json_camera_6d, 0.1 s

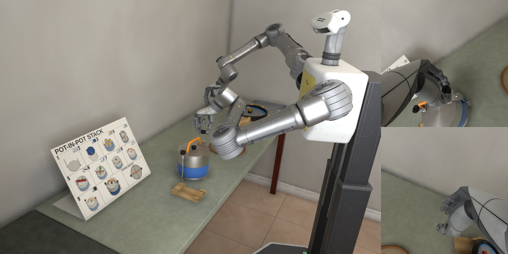R 123 -141 1912, -4 92 39, -68 -31 66, 34, tips 14 25 134, 25 76 136, 7 75 136, -11 44 71. L 64 19 1585, -5 92 38, 92 19 -34, 18, tips 16 -33 134, 26 -67 136, 7 -67 135, -11 -47 60. Base. Camera 822, 4 -92 -39
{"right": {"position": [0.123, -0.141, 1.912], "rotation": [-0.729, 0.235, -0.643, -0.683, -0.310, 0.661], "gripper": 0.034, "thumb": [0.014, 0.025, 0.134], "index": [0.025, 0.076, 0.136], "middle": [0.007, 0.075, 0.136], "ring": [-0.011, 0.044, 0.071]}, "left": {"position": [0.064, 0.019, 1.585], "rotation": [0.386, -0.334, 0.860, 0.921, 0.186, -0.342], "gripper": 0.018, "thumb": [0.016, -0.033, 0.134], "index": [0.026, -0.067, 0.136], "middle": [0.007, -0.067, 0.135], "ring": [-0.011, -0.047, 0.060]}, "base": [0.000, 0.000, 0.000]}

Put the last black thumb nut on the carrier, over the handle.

{"right": {"position": [0.123, -0.141, 1.911], "rotation": [-0.729, 0.235, -0.643, -0.683, -0.310, 0.661], "gripper": 0.034, "thumb": [0.014, 0.026, 0.134], "index": [0.025, 0.076, 0.136], "middle": [0.007, 0.076, 0.136], "ring": [-0.011, 0.044, 0.071]}, "left": {"position": [0.068, 0.031, 1.595], "rotation": [0.395, -0.342, 0.853, 0.918, 0.182, -0.352], "gripper": 0.003, "thumb": [0.017, -0.048, 0.129], "index": [0.024, -0.058, 0.133], "middle": [0.007, -0.061, 0.132], "ring": [-0.011, -0.047, 0.060]}, "base": [0.000, 0.000, 0.000]}
